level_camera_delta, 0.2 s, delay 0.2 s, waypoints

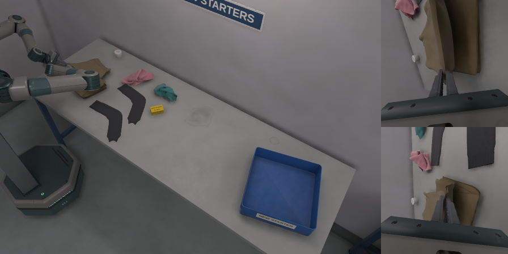R -706 1448 1564, 48 74 48, -52 68 -52, 8. L -856 1449 1714, 48 73 48, -52 68 -52, 9. Base. Camera 1565, 2 78 63, 100 -2 0

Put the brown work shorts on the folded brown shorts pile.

R480540480506500494497 L480540480506500494497 B500500500
